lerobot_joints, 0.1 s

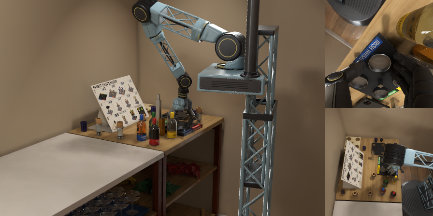R joints 6 66 -31 135 -47 -34 -1, 380 -267 44, 8 -10 -99, 90 43 3, 78, tips 0 -49 176, 30 48 178, 0 52 178, -30 46 178. Torso joints 708. Base. Camera -310 2367 827, 28 -93 -24, -96 -29 1
{"j1.pos": 6.3, "j2.pos": 66.0, "j3.pos": -31.2, "j4.pos": 135.4, "j5.pos": -47.3, "j6.pos": -34.2, "j7.pos": -0.7, "grip.pos": 52, "thumb_x.pos": 0.0, "thumb_y.pos": -49.5, "thumb_z.pos": 175.7, "index_x.pos": 30.3, "index_y.pos": 47.8, "index_z.pos": 177.7, "middle_x.pos": 0.0, "middle_y.pos": 52.3, "middle_z.pos": 177.9, "ring_x.pos": -30.3, "ring_y.pos": 46.4, "ring_z.pos": 178.3, "t1.pos": 707.5, "forward.pos": 0.0, "left.pos": 0.0, "turn_left.pos": 0.0}

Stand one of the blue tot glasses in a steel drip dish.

{"j1.pos": 6.4, "j2.pos": 65.0, "j3.pos": -31.4, "j4.pos": 135.9, "j5.pos": -47.9, "j6.pos": -33.8, "j7.pos": -0.6, "grip.pos": 50, "thumb_x.pos": 0.0, "thumb_y.pos": -49.7, "thumb_z.pos": 175.7, "index_x.pos": 30.3, "index_y.pos": 48.5, "index_z.pos": 177.7, "middle_x.pos": 0.0, "middle_y.pos": 49.3, "middle_z.pos": 177.9, "ring_x.pos": -30.3, "ring_y.pos": 47.3, "ring_z.pos": 178.3, "t1.pos": 707.7, "forward.pos": 0.0, "left.pos": 0.0, "turn_left.pos": 0.0}
